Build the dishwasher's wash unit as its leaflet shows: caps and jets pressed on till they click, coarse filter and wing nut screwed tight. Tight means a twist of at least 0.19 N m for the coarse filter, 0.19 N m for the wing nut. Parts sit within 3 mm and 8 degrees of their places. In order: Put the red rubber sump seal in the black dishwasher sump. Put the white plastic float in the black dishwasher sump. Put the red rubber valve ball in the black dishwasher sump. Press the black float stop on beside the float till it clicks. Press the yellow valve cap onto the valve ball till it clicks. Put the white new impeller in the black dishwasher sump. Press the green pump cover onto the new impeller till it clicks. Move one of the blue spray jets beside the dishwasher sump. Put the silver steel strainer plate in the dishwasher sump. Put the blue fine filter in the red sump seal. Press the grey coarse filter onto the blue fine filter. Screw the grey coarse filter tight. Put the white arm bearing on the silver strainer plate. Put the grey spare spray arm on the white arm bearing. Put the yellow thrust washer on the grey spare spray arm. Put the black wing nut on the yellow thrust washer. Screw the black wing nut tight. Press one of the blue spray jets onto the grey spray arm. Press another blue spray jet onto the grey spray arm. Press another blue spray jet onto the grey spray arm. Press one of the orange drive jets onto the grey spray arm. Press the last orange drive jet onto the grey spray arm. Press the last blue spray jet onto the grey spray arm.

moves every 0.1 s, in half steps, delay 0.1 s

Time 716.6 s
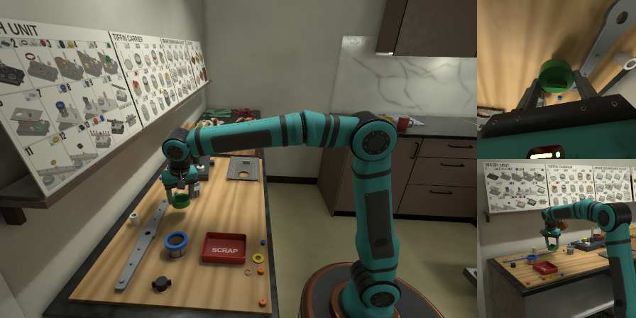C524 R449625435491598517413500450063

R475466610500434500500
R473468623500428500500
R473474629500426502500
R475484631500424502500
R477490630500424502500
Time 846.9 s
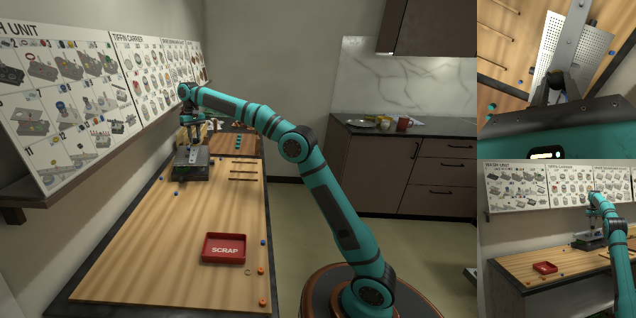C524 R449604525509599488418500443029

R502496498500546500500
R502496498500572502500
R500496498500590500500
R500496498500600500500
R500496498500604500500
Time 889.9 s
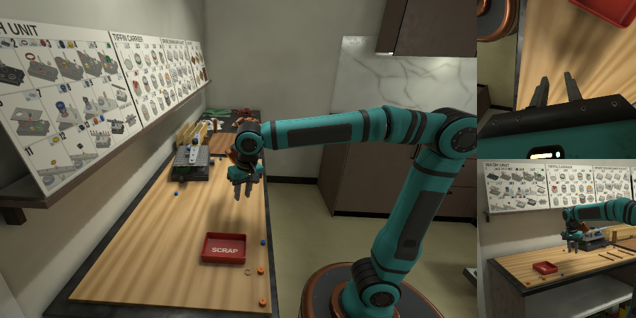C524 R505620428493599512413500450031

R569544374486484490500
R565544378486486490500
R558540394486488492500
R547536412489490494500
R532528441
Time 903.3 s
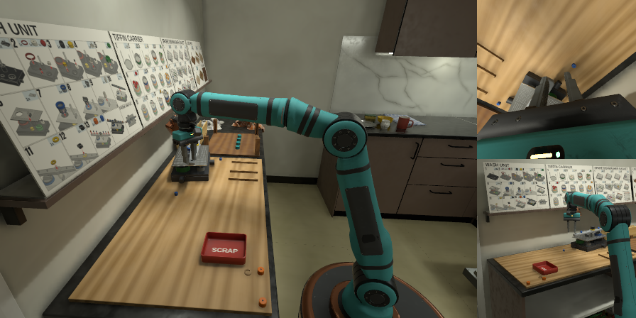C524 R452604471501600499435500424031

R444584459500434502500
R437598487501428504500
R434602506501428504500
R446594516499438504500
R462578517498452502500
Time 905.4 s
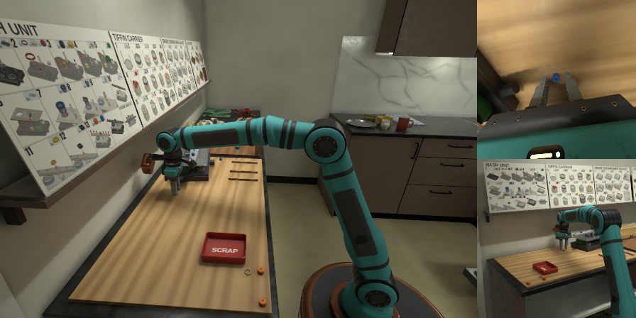C524 R436639467500600500498500400031

R502506498
hold
hold
hold
R502496500500500500476
hold
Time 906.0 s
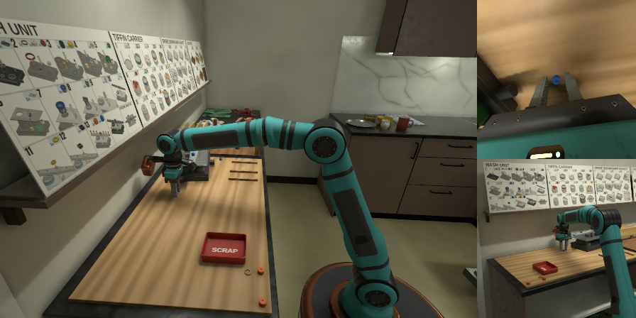C524 R436640467500600500498500400031

hold
hold
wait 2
R502486498
R502468498
R502448498
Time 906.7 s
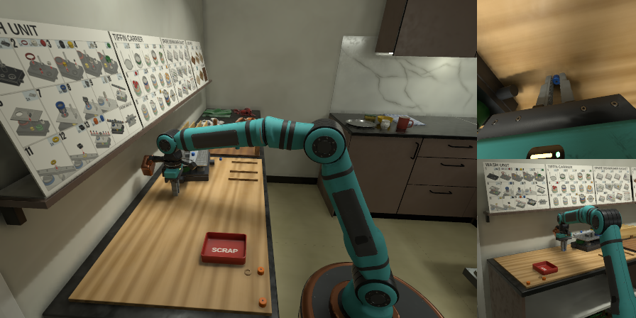C524 R436640467500600500498500400014

R502434498
R504442497
R502460498
hold
hold
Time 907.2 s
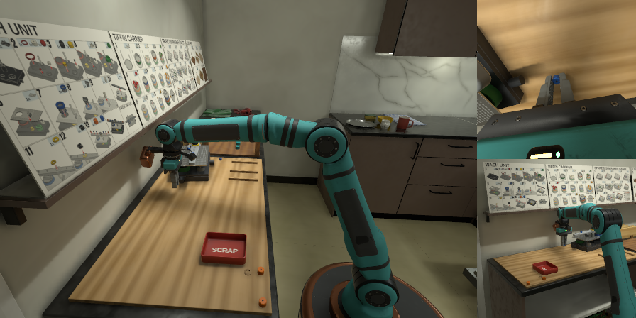C524 R436630467500600500498500400014

hold
hold
R511480496502508500500
R525460491502518502500
R548432485501532506500
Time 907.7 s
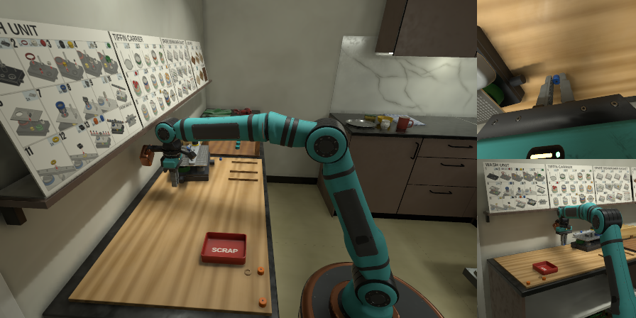C524 R437628466500600500496500400014

R568414482502544510500
R579402488502552510500
R579400496503554508500
R563410513503550504500
R546424532502544502500
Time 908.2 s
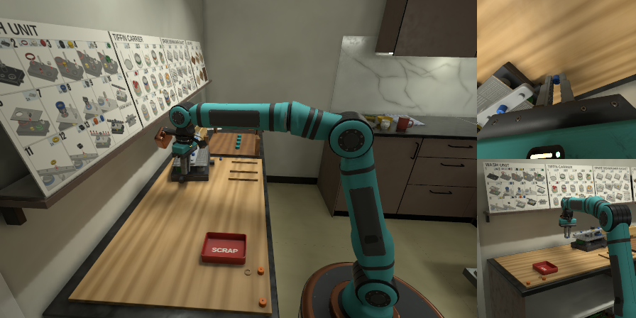C524 R450611464495600502465500407014

R529442562500542500500
R516456589500542498500
R505466615497546496500
R497472631497550496500
R490478638497552496500
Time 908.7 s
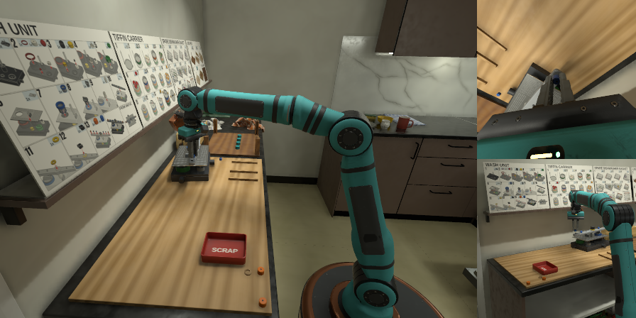C524 R455601477496600503440500420014

R486482635497550494500
R483488617497542494500
R483496595497532494500
R487500563497520496500
R492504536500512498500
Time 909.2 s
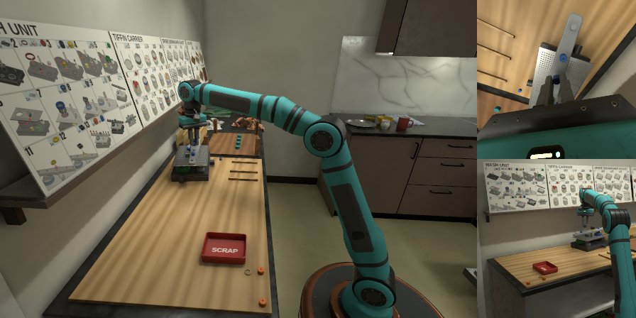C524 R451599505500600501417500445014

R497504515500506500500
R499504504
hold
hold
hold
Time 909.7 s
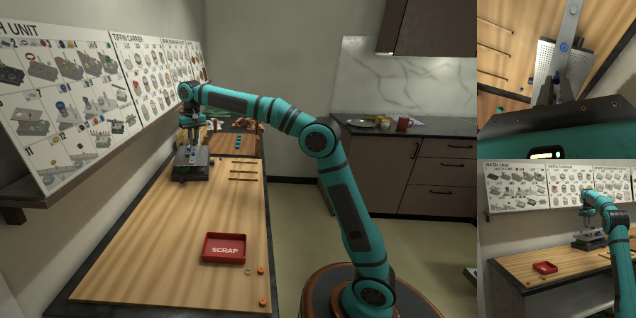C524 R450600508500600500415501448014

hold
R502510498
R502522498
R502528498
R502524498
R502518498
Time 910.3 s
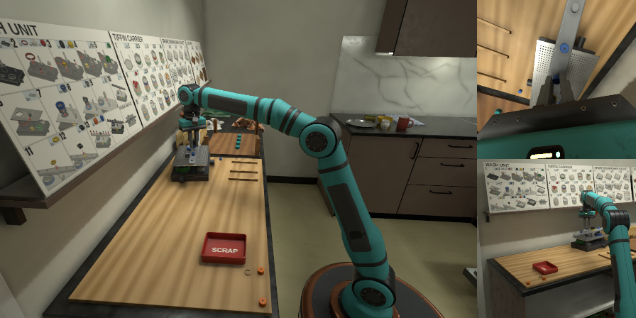C524 R450603508501600500415501448014

R502514498
R502514498
R502512498
R502510500
R502508500
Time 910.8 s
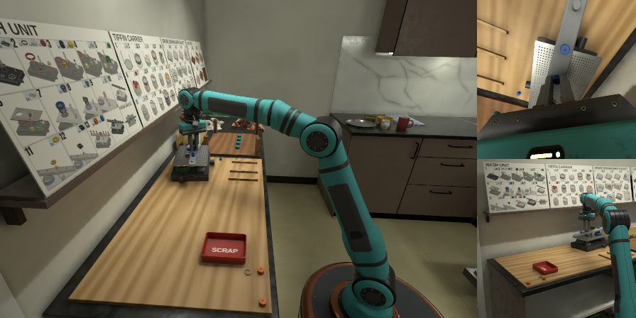C524 R450607508501600500415501448014

R502508500
R502506500
hold
hold
R502500500
R502494500
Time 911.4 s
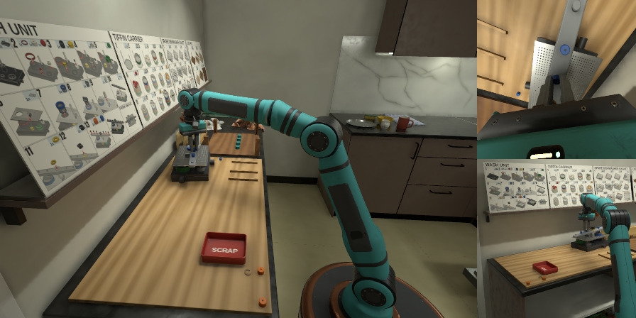C524 R450608508500600500415500448014

R502488500
R502486500
R502486500
hold
hold
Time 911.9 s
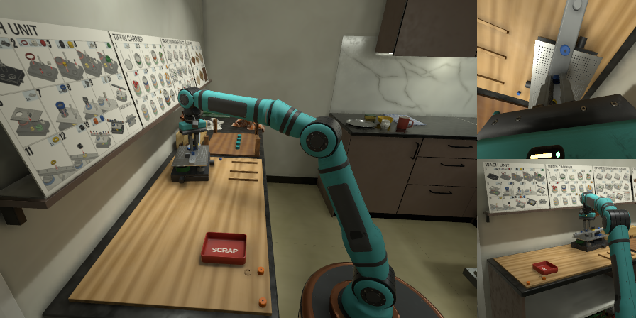C524 R450606508500600500415500448014

hold
R504498497
R504500497
hold
R502500498500500500514
